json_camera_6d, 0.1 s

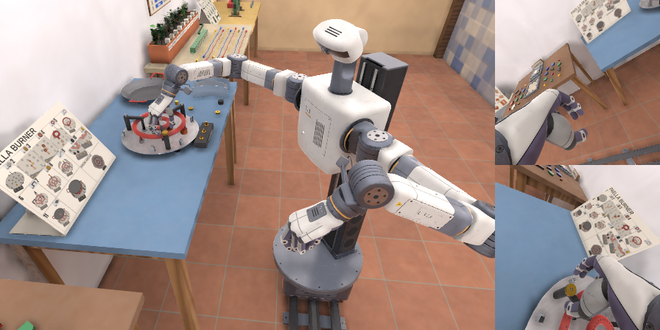R -343 -150 1293, 1 78 63, -73 43 -52, 54, tips 15 13 124, 24 81 126, 6 84 125, -10 40 66, -22 39 60. L 127 181 725, 0 77 64, 100 -4 4, 25, tips 15 -27 124, 24 -67 126, 7 -67 126, -10 -40 66, -21 -40 60. Base. Camera 819, -1 -78 -63
{"right": {"position": [-0.343, -0.150, 1.293], "rotation": [0.680, 0.454, -0.576, -0.733, 0.433, -0.525], "gripper": 0.054, "thumb": [0.015, 0.013, 0.124], "index": [0.024, 0.081, 0.126], "middle": [0.006, 0.084, 0.125], "ring": [-0.010, 0.040, 0.066], "little": [-0.022, 0.039, 0.060]}, "left": {"position": [0.127, 0.181, 0.725], "rotation": [-0.052, -0.634, 0.772, 0.999, -0.036, 0.037], "gripper": 0.025, "thumb": [0.015, -0.027, 0.124], "index": [0.024, -0.067, 0.126], "middle": [0.007, -0.067, 0.126], "ring": [-0.010, -0.040, 0.066], "little": [-0.021, -0.040, 0.060]}, "base": [0.000, 0.000, 0.000]}

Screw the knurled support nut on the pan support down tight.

{"right": {"position": [-0.343, -0.149, 1.293], "rotation": [0.781, 0.386, -0.491, -0.625, 0.495, -0.604], "gripper": 0.036, "thumb": [0.015, 0.023, 0.124], "index": [0.024, 0.070, 0.126], "middle": [0.006, 0.072, 0.125], "ring": [-0.010, 0.040, 0.066], "little": [-0.021, 0.039, 0.060]}, "left": {"position": [0.127, 0.181, 0.725], "rotation": [-0.052, -0.634, 0.772, 0.999, -0.037, 0.037], "gripper": 0.025, "thumb": [0.015, -0.026, 0.125], "index": [0.024, -0.067, 0.126], "middle": [0.007, -0.067, 0.126], "ring": [-0.010, -0.040, 0.066], "little": [-0.022, -0.040, 0.059]}, "base": [0.000, 0.000, 0.000]}
